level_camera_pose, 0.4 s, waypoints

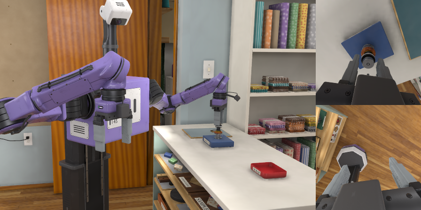R -120 274 953, 0 100 0, -61 0 -80, 94. L 316 389 1756, 0 100 0, 47 0 88, 42. Base. Camera 506, 0 17 99, 100 -1 0
R470568488500600500439500420094 L579597689500600500547500588042 B500500500

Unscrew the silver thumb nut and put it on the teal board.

L579597689500600500547500588016
